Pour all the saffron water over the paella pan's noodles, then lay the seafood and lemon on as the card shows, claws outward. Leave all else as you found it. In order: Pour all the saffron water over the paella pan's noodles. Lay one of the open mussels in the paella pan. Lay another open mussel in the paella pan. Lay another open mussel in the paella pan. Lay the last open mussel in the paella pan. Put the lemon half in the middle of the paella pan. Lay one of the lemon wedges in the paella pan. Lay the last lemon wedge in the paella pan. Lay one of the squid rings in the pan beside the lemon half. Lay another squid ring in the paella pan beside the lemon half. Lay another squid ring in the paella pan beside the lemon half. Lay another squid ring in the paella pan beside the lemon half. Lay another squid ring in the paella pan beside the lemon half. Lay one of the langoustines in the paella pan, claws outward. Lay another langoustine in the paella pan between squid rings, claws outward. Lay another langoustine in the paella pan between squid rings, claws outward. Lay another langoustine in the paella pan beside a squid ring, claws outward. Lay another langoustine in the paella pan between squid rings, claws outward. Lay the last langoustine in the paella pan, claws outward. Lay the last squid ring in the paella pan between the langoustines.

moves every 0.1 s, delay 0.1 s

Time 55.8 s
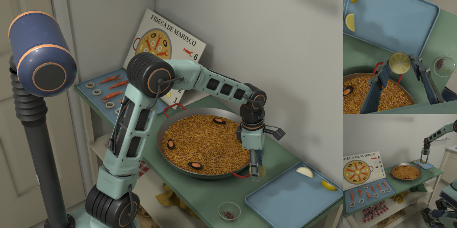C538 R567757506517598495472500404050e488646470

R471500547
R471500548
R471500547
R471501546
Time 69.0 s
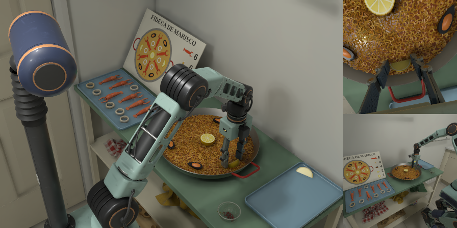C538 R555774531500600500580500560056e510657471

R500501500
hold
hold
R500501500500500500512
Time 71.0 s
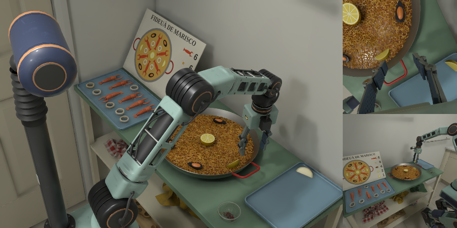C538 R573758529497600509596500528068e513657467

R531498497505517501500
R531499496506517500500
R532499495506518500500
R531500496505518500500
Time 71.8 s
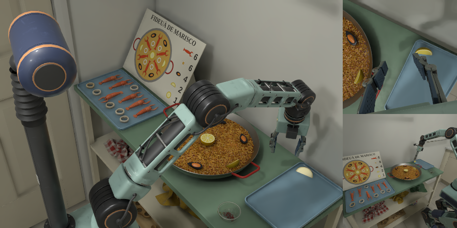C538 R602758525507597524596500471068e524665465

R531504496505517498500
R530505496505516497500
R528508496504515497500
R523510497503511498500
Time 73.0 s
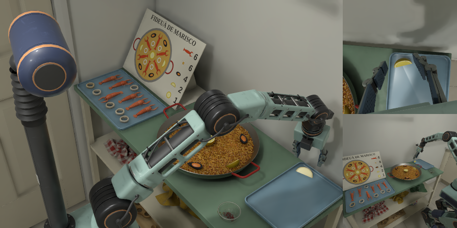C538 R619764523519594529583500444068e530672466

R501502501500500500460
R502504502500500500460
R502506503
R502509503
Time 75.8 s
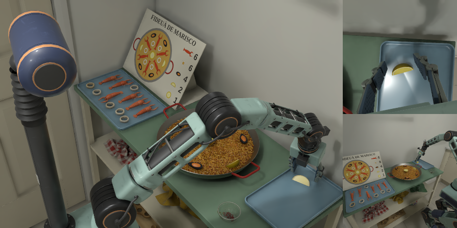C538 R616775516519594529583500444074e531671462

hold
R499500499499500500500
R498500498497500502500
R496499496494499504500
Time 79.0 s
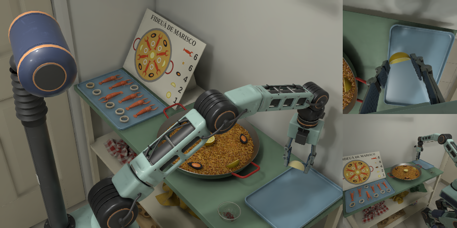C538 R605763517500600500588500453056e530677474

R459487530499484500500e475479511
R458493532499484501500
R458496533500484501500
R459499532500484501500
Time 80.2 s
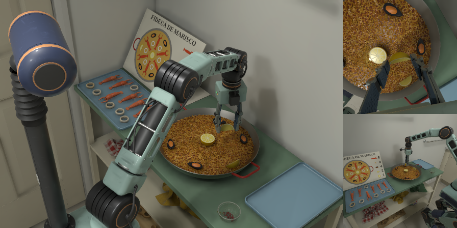C538 R547757560500600500596500528056e504662487

R458502532500484500500
R457504532500484500500
R459506532500485500500
R460510531501486501500
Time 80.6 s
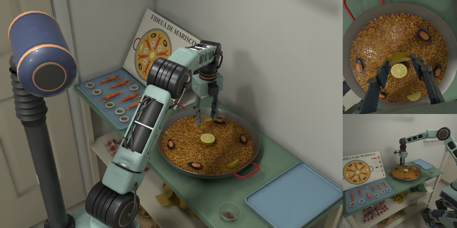C538 R529759574500600499587500549056e498665495

R466515526501489500500
R472520521501492500500
R482523514
R492523507
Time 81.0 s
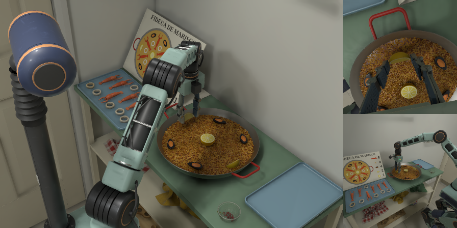C538 R516767583500600500580500560056e495670501

R498520502
R500515500
R500509500
R500503500
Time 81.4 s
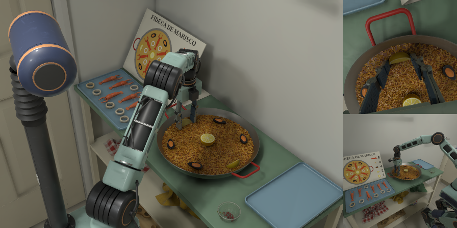C538 R516774583500600500580500559056e496672503

hold
hold
R500500500499499500512
hold
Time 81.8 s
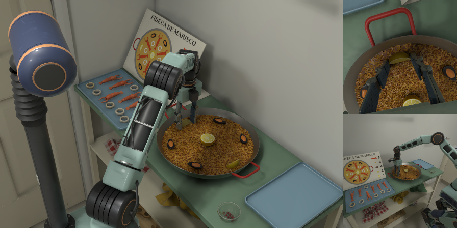C538 R516774583500600500580500560056e496672503

R500500500500500500500
hold
R500500500
hold
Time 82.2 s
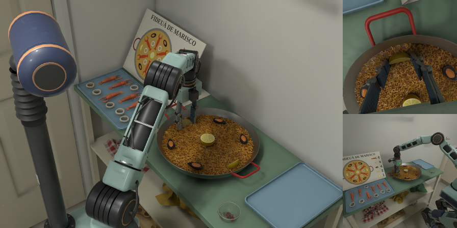C538 R516774583500600500580500560058e496672503

hold
hold
R500497500
R500491500
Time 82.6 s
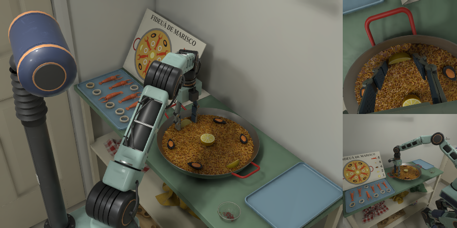C538 R516774583500600500580500560068e496672503

R498482499
R494473498
R483470497501499500500
R468473494502498501500
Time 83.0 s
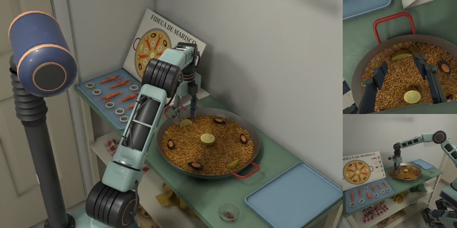C538 R512763582500600501580500560068e493667500

R456480491502498502500
R451488489502498502500
R449496489502498502500
R450499490501498502500
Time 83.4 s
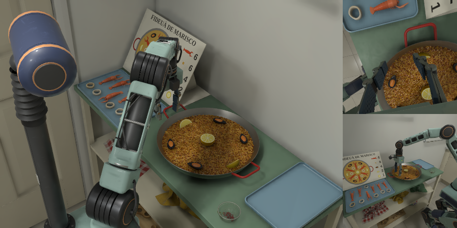C538 R492758578498600505578499563068e486657492

R453501491501498502500
R458502491501498502500
R468502493501499502500
R478503495
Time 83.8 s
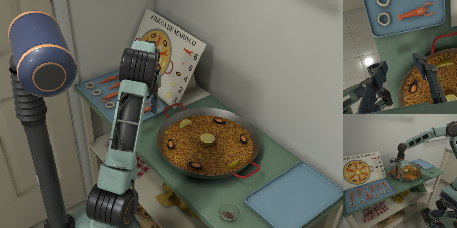C538 R474758574495600507577499564068e480653488

R488503497
hold
R499501500
hold
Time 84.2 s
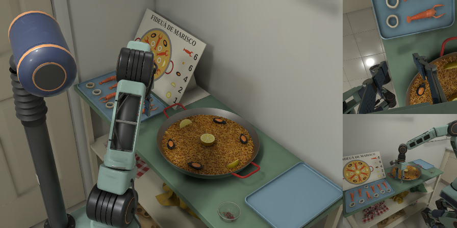C538 R471759573495600506577500564068e479653488

hold
B500501500
B500503500
B500506500
B500510500
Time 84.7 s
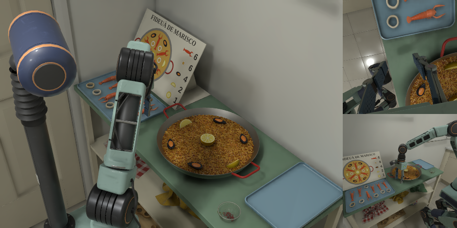C538 R471759574494600506576500564068e478653489

B500513500
B500516500
B500519500
B500522500
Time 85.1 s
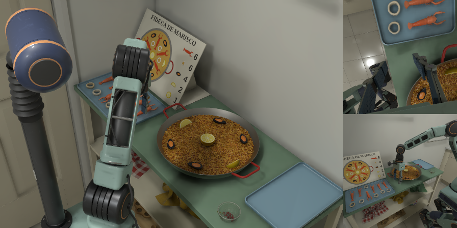C538 R467759579494600506577500564068e474653495

B500525500
B500528500
B500530500
B500531500
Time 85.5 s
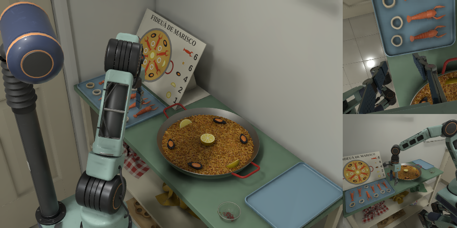C538 R460759588495600506576500564068e467653504

B500533500
B500535500
B500536500
B500537499
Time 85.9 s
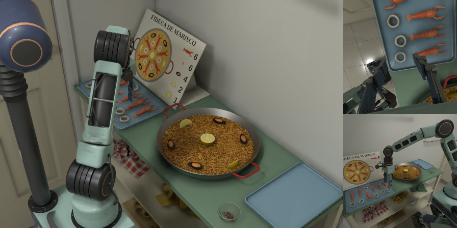C538 R452759598495600506576500564068e460653513

B500539499
B500539500
B500539500
B500539500
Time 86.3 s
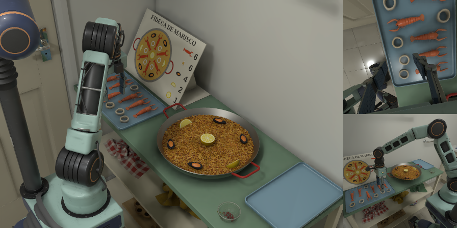C538 R441759613495600506577500564068e447653530

B500539500
B500538500
B500537500
B500536500
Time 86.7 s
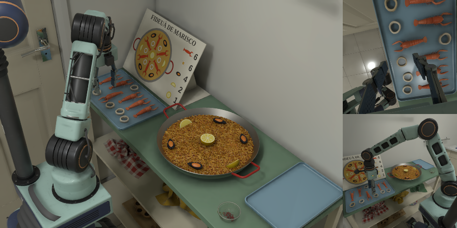C538 R431759626495600506577500564068e437653543

B500535500
B500533500
B500531500
B500528500
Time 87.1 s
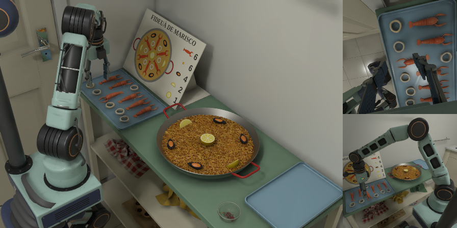C538 R423759637495600506577500564068e431653552

B500525500
B500523500
B500521500
B500518500
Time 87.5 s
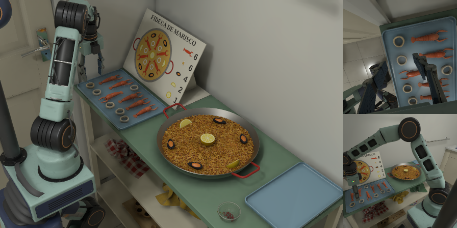C538 R416759647495600506577500564068e422653563

B500514500
B500511500
B500508500
B500505500
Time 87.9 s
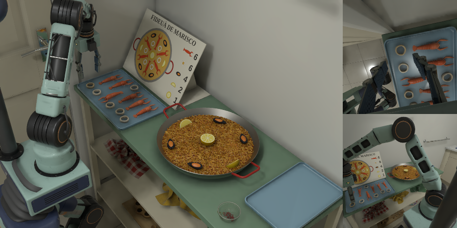C538 R412759652495600506577500564068e419653567

hold
hold
R500506502500500500482
R500513503
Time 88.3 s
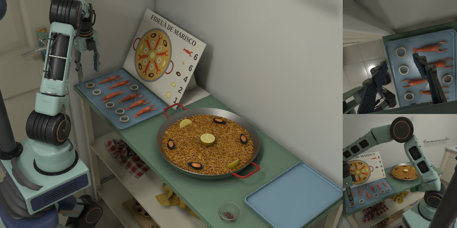C538 R411759652495600506577500564068e419653568

R500523504
R499529504501499500500
R498532503
R498527502
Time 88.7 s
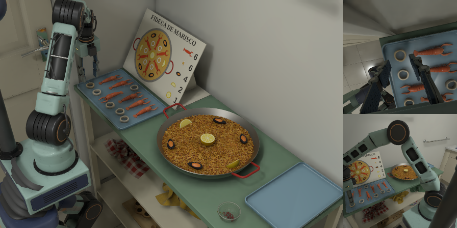C538 R411770654494600507576500565050e420658573

R499520502
R499514501
hold
R500501500
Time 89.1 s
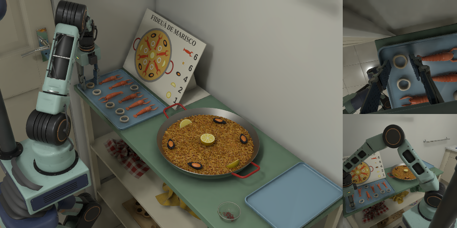C538 R411778655495600507576500565050e421660576

hold
hold
R500501500500500500480
hold
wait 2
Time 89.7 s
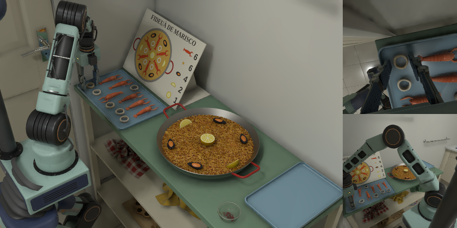C538 R411778654494600507576500565037e421660576

hold
hold
R501498500500500500494
R501492500
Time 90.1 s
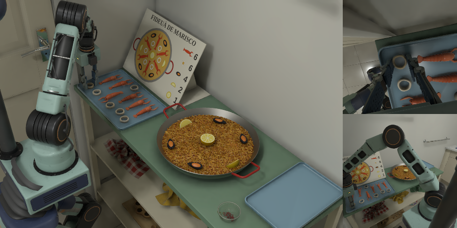C538 R411778655494600507576500565035e421660576

R502481499
R506470496
R515466488
R527469479
